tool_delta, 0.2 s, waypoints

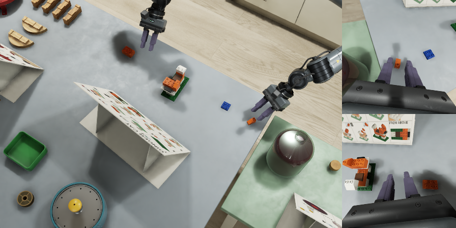R -92 1366 1001, -28 71 -64, -92 0 39, 26. L 347 1425 724, -62 72 -32, -47 0 89, 32. Camera 1484, 0 89 45, 100 0 0

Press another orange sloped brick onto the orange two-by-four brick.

R494500508501501499500 L501499501500500500500
